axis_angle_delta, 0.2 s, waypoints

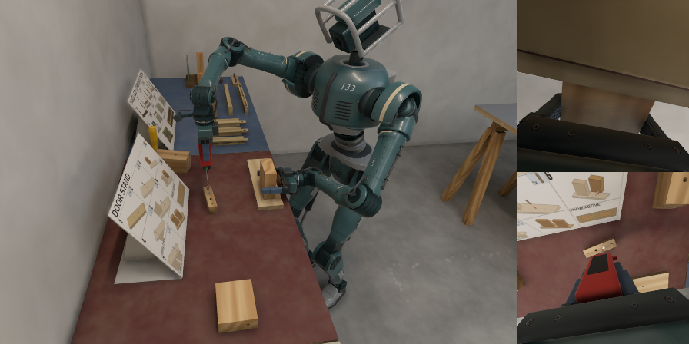R 553 -155 217, 0 0 -100, -49 -87 0, 42. L 366 -68 67, 87 -49 0, 49 87 0, 100. Base. Camera 1023 692 822, -52 -63 -58, -78 62 3

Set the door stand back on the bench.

right position: 0.0 0.0 0.1; gripper: 3.2
left position: 0.0 0.0 -0.1; rotation: -0.93 0.36 0.00 0.4; gripper: 9.0
base: 0.0 0.0 0.0
